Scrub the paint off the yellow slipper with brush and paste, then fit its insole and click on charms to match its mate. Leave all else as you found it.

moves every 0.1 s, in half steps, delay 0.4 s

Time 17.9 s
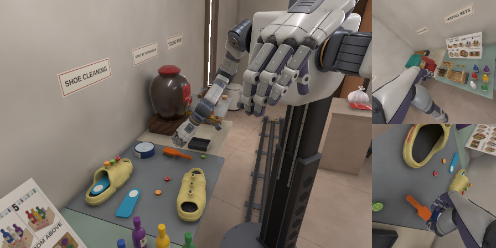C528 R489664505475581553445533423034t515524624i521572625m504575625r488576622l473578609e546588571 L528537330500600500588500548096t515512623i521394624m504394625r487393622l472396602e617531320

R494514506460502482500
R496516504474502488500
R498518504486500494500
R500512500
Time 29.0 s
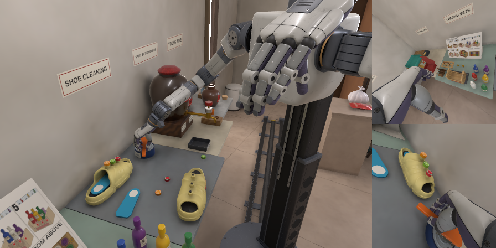C528 R439672502500600500402500478011t517534624i521560627m504559625r488557621l472555609e522595559 L527537330500600500588500548096t515512623i521394624m504394625r487393622l472396602e617531320

R492502508
R488502504
R488504496
R494504488
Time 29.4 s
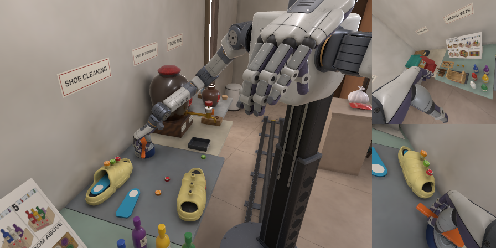C528 R439674503500600500402500478011t516533624i521560627m503559625r488557621l472555609e521595558 L528537330500600500588500548096t515512623i521394624m504394625r487393622l472396602e617531320

R500502486500500500500
R506502488
R512502492
R514502498
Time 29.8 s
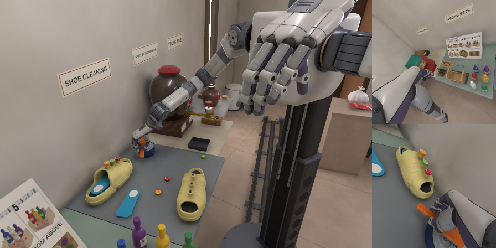C528 R437674503500600500402500478011t516533624i521560627m503559625r488557621l472555609e520595558 L527537330500600500588500548096t515512623i521394624m504394625r487393622l472396602e617531320

R512502506t502548471
R508504512
hold
hold
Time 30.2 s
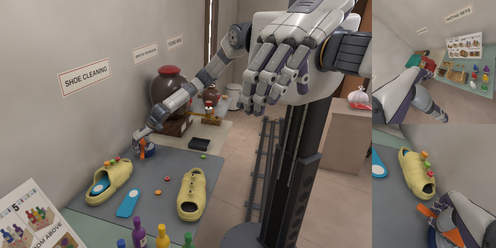C528 R438674501500600500402500478011t516533624i521560626m503559625r488557621l472555609e521596557 L527537330500600500588500548096t515512623i521394624m504394625r487393622l472396602e617531320

hold
hold
hold
hold
